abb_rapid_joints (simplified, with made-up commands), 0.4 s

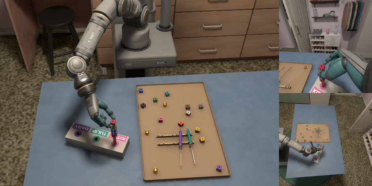R joints 27 44 0 67 -118 -50 150, 652 -124 1004, 19 68 -71, 96 -27 0, 13, tips 13 21 104, 13 57 105, 6 36 62. Torso joints 515. Base. Camera 1356 -87 1852, -70 6 -71, 8 100 0
MoveAbsJ [26.9,44.0,-0.4,66.8,-117.8,-50.0,149.9], v10, fine, tool0;
g_MoveTo 12.8;
Set_thumb [12.8,21.5,104.3];
Set_index [13.0,57.3,105.0];
Set_middle [5.7,36.4,61.6];
Set_torso [515.2];
Set_base [0.0,0.0,0.0];

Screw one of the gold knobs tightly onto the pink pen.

MoveAbsJ [30.5,31.8,2.9,87.1,-111.7,-49.7,139.3], v300, fine, tool0;
g_MoveTo 12.9;
Set_thumb [13.0,21.7,104.4];
Set_index [13.0,56.7,105.0];
Set_middle [5.6,36.5,61.1];
